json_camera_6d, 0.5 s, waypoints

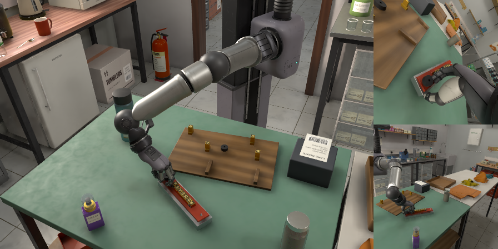R -72 159 980, 5 80 59, 80 32 -50, 32, tips 13 17 104, 20 61 106, 7 62 105, -9 34 55. Base. Camera 749, -5 -80 -59
{"arm": {"position": [-0.072, 0.159, 0.980], "rotation": [0.594, -0.499, 0.631, 0.803, 0.321, -0.502], "gripper": 0.032, "thumb": [0.013, 0.017, 0.104], "index": [0.020, 0.061, 0.106], "middle": [0.007, 0.062, 0.105], "ring": [-0.009, 0.034, 0.055]}, "base": [0.000, 0.000, 0.000]}

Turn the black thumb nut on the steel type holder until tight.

{"arm": {"position": [-0.070, 0.146, 0.973], "rotation": [0.595, -0.500, 0.630, 0.803, 0.323, -0.501], "gripper": 0.032, "thumb": [0.013, 0.017, 0.104], "index": [0.020, 0.062, 0.106], "middle": [0.006, 0.063, 0.105], "ring": [-0.009, 0.034, 0.054]}, "base": [0.000, -0.001, 0.000]}
